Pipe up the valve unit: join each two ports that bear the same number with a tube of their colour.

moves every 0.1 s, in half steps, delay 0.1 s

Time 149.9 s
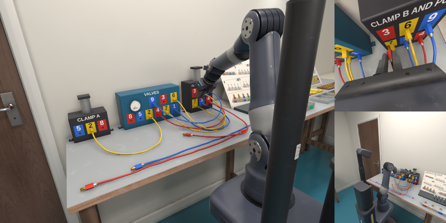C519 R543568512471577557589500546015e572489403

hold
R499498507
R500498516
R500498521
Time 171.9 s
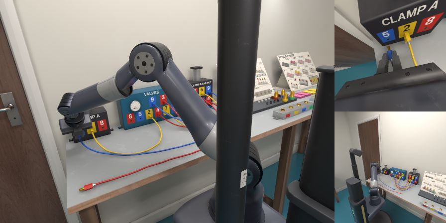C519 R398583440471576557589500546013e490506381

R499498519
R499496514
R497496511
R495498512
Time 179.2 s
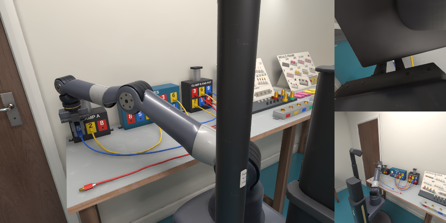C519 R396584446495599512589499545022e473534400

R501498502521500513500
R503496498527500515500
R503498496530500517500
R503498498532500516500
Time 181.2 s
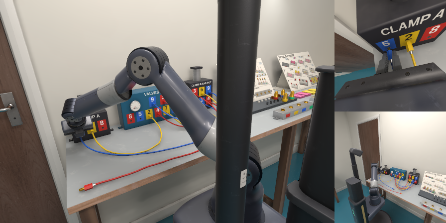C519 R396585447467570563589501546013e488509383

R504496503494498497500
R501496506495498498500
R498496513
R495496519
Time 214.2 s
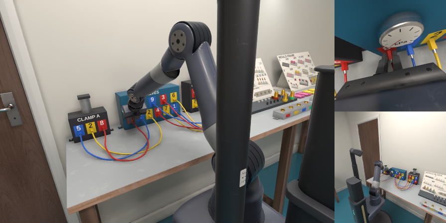C519 R450585477470576557589500546015e517495391

R505498493500500500517
R506498494
R504498495
R502494499
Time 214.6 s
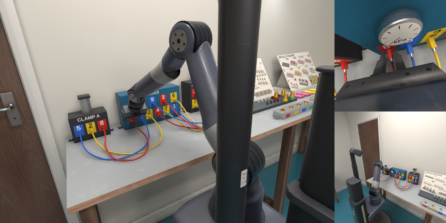C519 R451584476470576557589500546032e518494391

R508478489
R514452476
R519430464
R526416456
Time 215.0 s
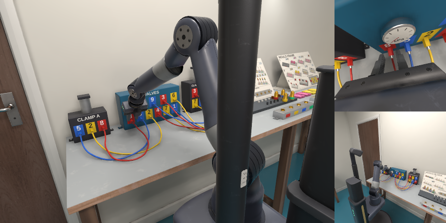C519 R453575471470576557589500546032e523491384

R530414447
R534420438
R536428434
R539430430
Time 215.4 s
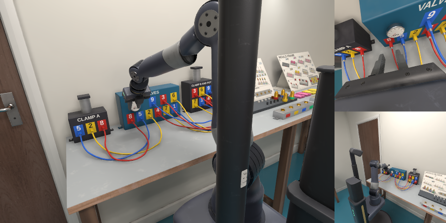C519 R459560460470576557589500546032e533487374

R538434428
R540434428
R540436428
R538438428
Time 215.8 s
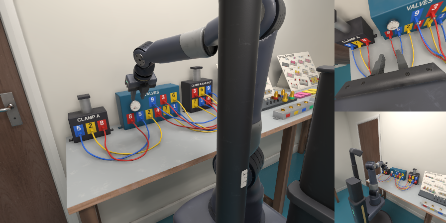C519 R468543442470576557589500546032e552486357

R531448441
R524460457
R512478477
hold
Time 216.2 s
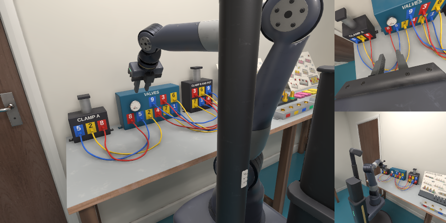C519 R474535432470576557589501546032e561488352

hold
R501500502
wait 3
R498500501
hold
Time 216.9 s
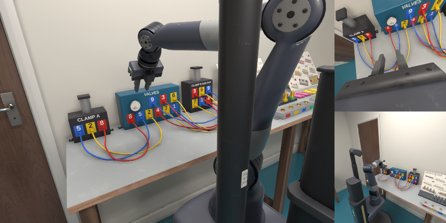C519 R474534432470577557589500546032e562488352

hold
hold
hold
hold
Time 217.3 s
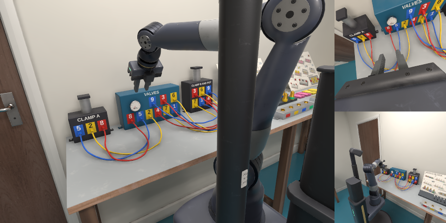C519 R473534432470577557589500546032e562488352

hold
hold
hold
hold
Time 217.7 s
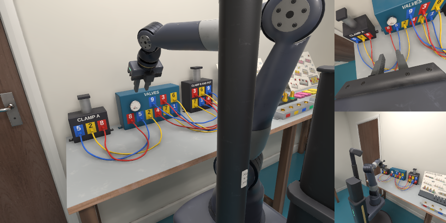C519 R473534432470577557589500546032e562488352

done
